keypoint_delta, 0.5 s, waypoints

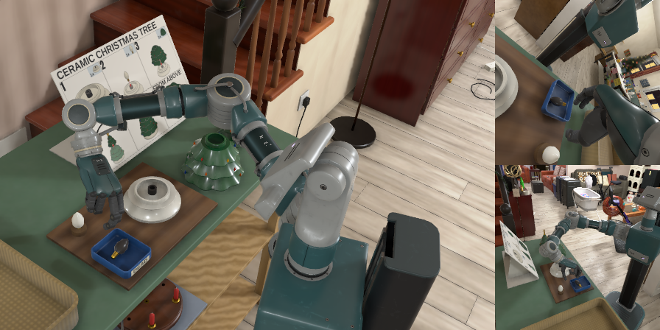R -215 969 914, -16 96 -24, 72 -6 -69, 52, tips 15 14 124, 24 80 125, 6 80 125, -10 40 62, -21 39 57. Camera 1075, 7 65 76, 99 -11 0

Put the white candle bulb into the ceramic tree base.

R418495497562507580510515536t500500500i500499501m500500500r500500504l500500501
